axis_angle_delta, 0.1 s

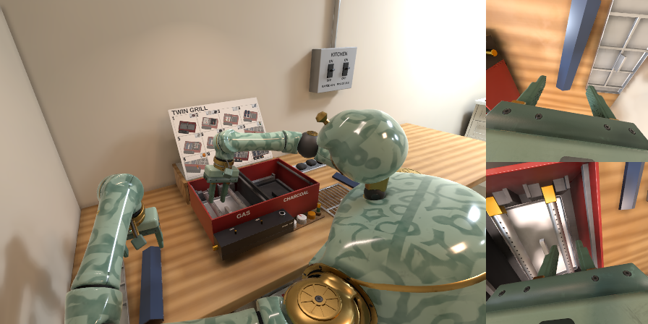R 617 12 116, 8 25 -96, 33 91 27, 34. L 579 304 131, 20 -13 -97, 48 88 -2, 78. Base. Camera 33 473 606, 63 -65 -43, -73 -68 -4

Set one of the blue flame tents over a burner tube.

right position: -0.3 -0.8 4.3; rotation: -0.94 0.31 -0.10 0.4
left position: -0.2 0.0 -2.6; rotation: -0.48 -0.84 -0.26 0.2
base: 0.0 0.0 0.0
